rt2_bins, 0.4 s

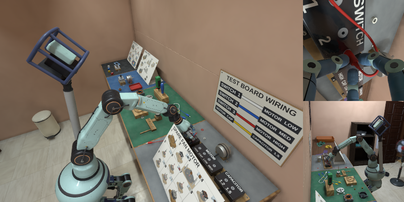R 637 -76 86, 50 -34 -80, 65 -46 60, 18, tips 0 -16 146, 16 8 146, -15 7 146. Base. Camera 251 -664 899, 18 78 -59, 95 -29 -9

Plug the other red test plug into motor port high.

0 127 129 133 128 128 128 203 128 123 128 131 130 128 125 130 128 128 128 128
